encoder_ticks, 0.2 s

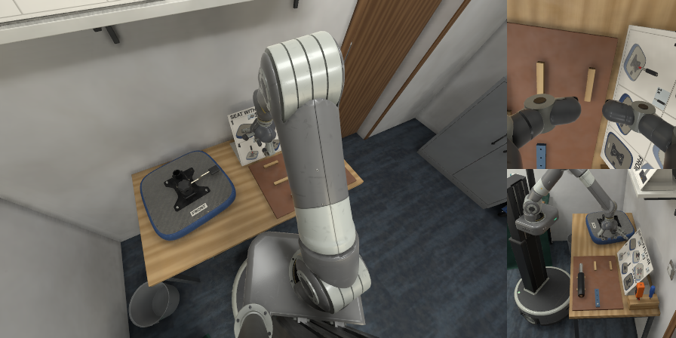R joints -33 33 -18 106 4 47 -42, 576 173 228, 5 3 -100, 81 58 5, 20, tips 0 -22 158, 30 125 157, 0 21 160, -30 125 157. Torso joints 856. Base. Head 5 57. Camera 9 163 931, 54 5 -84, 9 -100 0
1678,2423,1845,3258,2093,2579,1567,20,0,-22,158,30,125,157,0,21,160,-30,125,157,856,0,0,2048,2105,2702

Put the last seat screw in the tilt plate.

1745,2425,1845,3254,2095,2582,1510,20,0,-22,158,30,125,157,0,20,160,-30,125,157,856,0,0,2048,2105,2702
